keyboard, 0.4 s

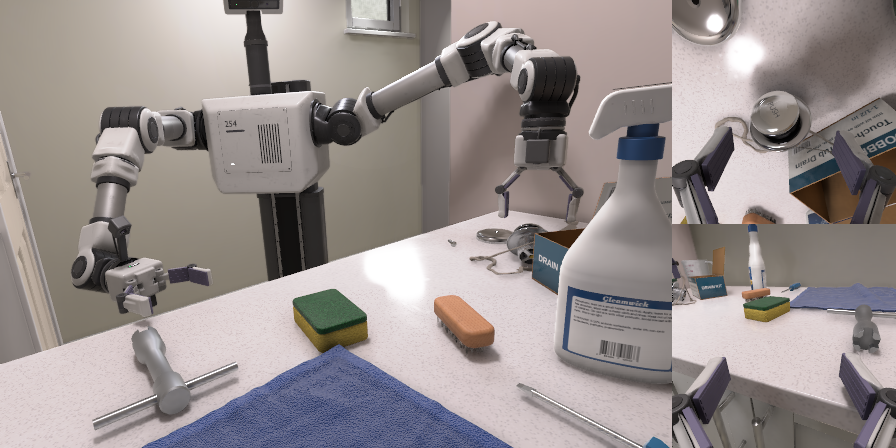R -243 237 549, 86 -1 -52, -52 0 -86, 96. L 321 187 653, -5 99 -9, 84 0 -54, 88. Camera 262, -2 26 97, 100 6 0

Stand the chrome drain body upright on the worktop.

L> a7 f19 s1 q12
